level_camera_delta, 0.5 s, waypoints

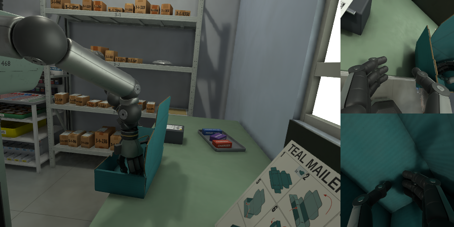R -117 399 678, 2 100 0, 74 -2 -67, 22, tips 0 -21 143, 23 20 146, 0 19 145, -23 21 145. L -126 347 989, 65 64 -41, -9 -48 -87, 54, tips 0 43 145, 23 -32 147, 0 -28 147, -23 -28 147. Base. Camera 1218, 2 23 97, 100 -7 0

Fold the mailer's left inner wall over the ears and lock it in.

R500514498500500500504t500500501i500501501m500502501r500501501 L515465444522525497484t500487499i500507500m500506499r500506499 B500500500
